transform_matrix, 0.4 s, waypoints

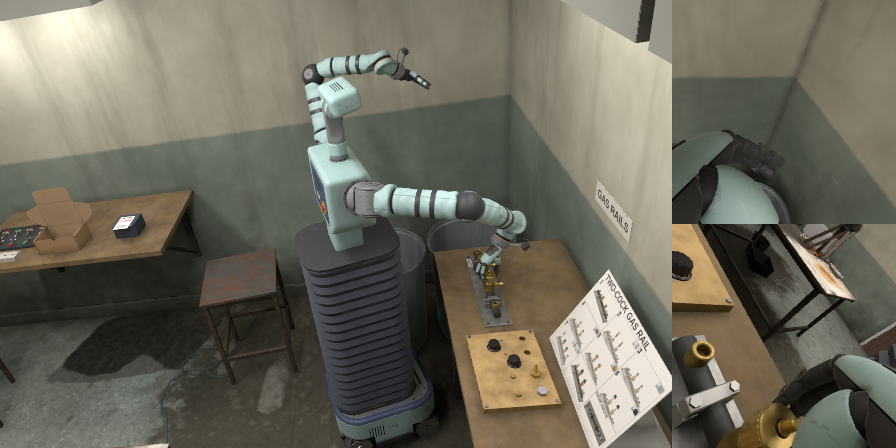R 392 -329 83, 0 -1 -100, -99 -12 0, 31, tips 12 17 104, 19 60 105, 3 60 105. L 427 237 597, 65 -54 -53, -41 -84 36, 81, tips 13 10 103, 18 -89 104, 3 -89 105. Base. Camera -291 -1665 1287, 12 84 -53, 96 -24 -16
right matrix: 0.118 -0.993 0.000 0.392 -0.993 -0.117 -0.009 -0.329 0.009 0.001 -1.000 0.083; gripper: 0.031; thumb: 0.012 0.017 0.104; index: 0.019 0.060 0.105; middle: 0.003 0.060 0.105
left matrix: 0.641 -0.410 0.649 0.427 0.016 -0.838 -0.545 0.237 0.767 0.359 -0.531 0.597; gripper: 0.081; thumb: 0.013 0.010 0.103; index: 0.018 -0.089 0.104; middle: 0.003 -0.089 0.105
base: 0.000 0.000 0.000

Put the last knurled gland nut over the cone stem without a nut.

right matrix: -0.698 -0.716 -0.004 0.391 -0.716 0.698 -0.002 -0.329 0.004 0.002 -1.000 0.081; gripper: 0.017; thumb: 0.015 0.042 0.097; index: 0.017 0.044 0.100; middle: 0.003 0.052 0.102
left matrix: 0.641 -0.410 0.649 0.427 0.015 -0.839 -0.544 0.237 0.768 0.359 -0.531 0.598
